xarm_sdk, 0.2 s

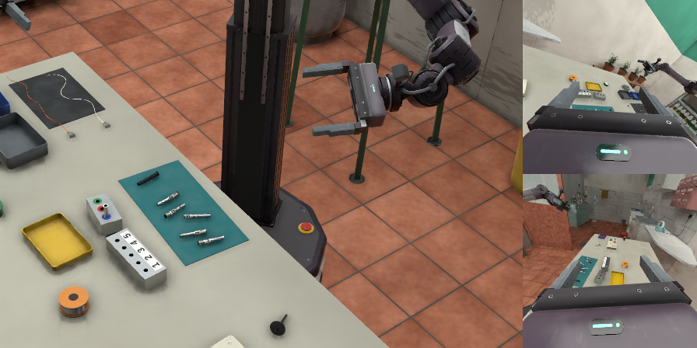R 490 -400 343, 52 84 -17, 85 -49 20, 110. L 540 242 344, 36 -93 -10, -82 -37 44, 110. Camera 1813 403 1214, -76 -15 -63, -24 97 6
right.set_servo_cartesian([489.8, -399.5, 342.9, 130.0, -74.9, 109.3])
right.set_gripper_position(850)
left.set_servo_cartesian([540.4, 241.8, 344.0, 102.9, -63.4, 9.7])
left.set_gripper_position(850)

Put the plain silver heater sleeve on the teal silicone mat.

right.set_servo_cartesian([489.4, -399.5, 342.9, 130.0, -74.9, 109.3])
left.set_servo_cartesian([540.3, 241.3, 344.4, 102.9, -63.4, 9.7])
left.set_gripper_position(811)
